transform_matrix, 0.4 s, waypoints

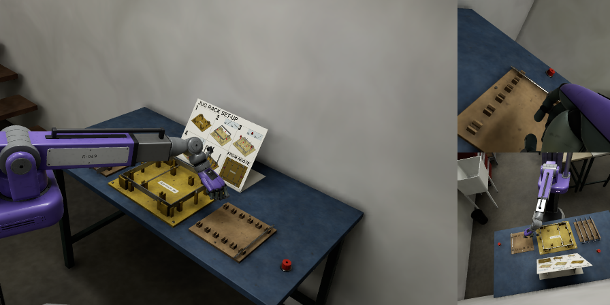R 702 -104 94, 9 4 -100, 38 -93 -1, 7, tips 18 29 104, 18 66 105, 6 36 87, -9 31 78, -19 33 70. Base. Camera -5 -1280 1105, 46 73 -50, 87 -49 9
matrix: 0.923 0.376 0.086 0.702 0.373 -0.927 0.041 -0.104 0.095 -0.006 -0.995 0.094; gripper: 0.007; thumb: 0.018 0.029 0.104; index: 0.018 0.066 0.105; middle: 0.006 0.036 0.087; ring: -0.009 0.031 0.078; little: -0.019 0.033 0.070
base: 0.000 0.000 0.000

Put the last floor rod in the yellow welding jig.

matrix: 0.926 0.369 0.079 0.755 0.368 -0.929 0.027 -0.244 0.083 0.004 -0.997 0.063; thumb: 0.018 0.030 0.104; little: -0.018 0.033 0.070
